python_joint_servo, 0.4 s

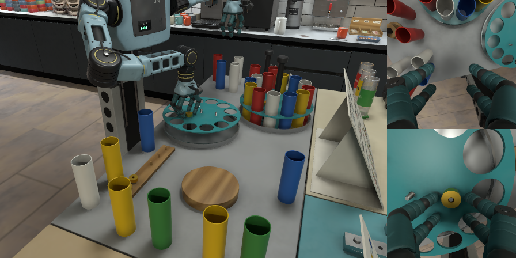R joints 58 37 -84 117 -119 89 5, 359 -86 87, 0 0 -100, -28 -96 0, 38, tips 19 -27 131, 19 27 131, -19 26 131, -19 -26 131. L joints 120 77 -100 130 -72 101 -38, 348 272 331, 0 0 -100, -5 -100 0, 50, tips 19 33 131, 19 -33 131, -19 -33 131, -19 33 131. Torso joints 758. Base. Camera 969 -907 593, -50 71 -50, 82 58 0
right.servo_j([1.019, 0.650, -1.469, 2.042, -2.071, 1.555, 0.085])
right.gripper.move(0.038)
right.move_thumb(0.019, -0.027, 0.131)
right.move_index(0.019, 0.027, 0.131)
right.move_middle(-0.019, 0.026, 0.131)
right.move_ring(-0.019, -0.026, 0.131)
left.servo_j([2.097, 1.339, -1.740, 2.270, -1.257, 1.757, -0.668])
left.gripper.move(0.050)
left.move_thumb(0.019, 0.033, 0.131)
left.move_index(0.019, -0.033, 0.131)
left.move_middle(-0.019, -0.033, 0.131)
left.move_ring(-0.019, 0.033, 0.131)
torso.move(0.758)
base.move(0.000, 0.000, 0.000)

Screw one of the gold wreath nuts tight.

right.servo_j([1.132, 0.710, -1.579, 2.058, -2.005, 1.469, -0.907])
right.gripper.move(0.037)
right.move_index(0.019, 0.026, 0.131)
